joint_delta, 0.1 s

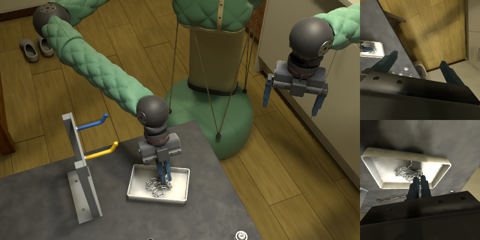R joints 88 25 -92 87 -104 64 -147, 931 33 44, 35 25 -90, -53 85 3, 7. L joints 114 51 -101 96 105 -97 44, 802 328 285, 0 0 -100, 0 100 0, 110. Torso joints 538. Camera 1521 227 996, -64 -16 -75, -25 97 0

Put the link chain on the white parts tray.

R495497497498494495503493
